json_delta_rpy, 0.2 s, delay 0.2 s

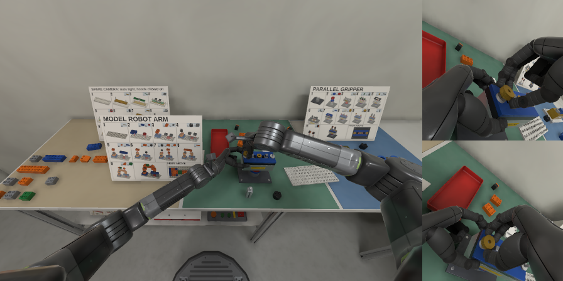R 475 -150 992, 0 -1 -100, 100 -6 0, 20, tips 12 29 124, 25 66 126, 6 62 124, -9 40 58, -22 40 53. L 476 -147 953, -1 -98 -21, -100 1 0, 53, tips 15 -12 125, 23 -81 126, 6 -81 125, -10 -40 63, -21 -40 57. Base. Head 0 45. Camera 74 -1 1469, 71 0 -71, 0 -100 0

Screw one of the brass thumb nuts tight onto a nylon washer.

{"right": {"position": {"x": -0.4, "y": -0.1, "z": -0.1}, "rotation": {"roll": 0.1, "pitch": 0.2, "yaw": 18.2}, "grip": 0.18, "thumb": {"thumb_x": 1.6, "thumb_y": 1.4, "thumb_z": -0.1}, "index": {"index_x": -0.5, "index_y": -1.8, "index_z": 0.0}, "middle": {"middle_x": 1.0, "middle_y": 0.5, "middle_z": 1.0}, "ring": {"ring_x": -0.5, "ring_y": 0.0, "ring_z": 4.0}, "little": {"little_x": 0.4, "little_y": -0.5, "little_z": 3.4}}, "left": {"position": {"x": 0.3, "y": -0.3, "z": -0.2}, "grip": 0.40, "ring": {"ring_x": 0.1, "ring_y": 0.1, "ring_z": -1.7}, "little": {"little_x": 0.1, "little_y": -0.2, "little_z": -1.0}}}
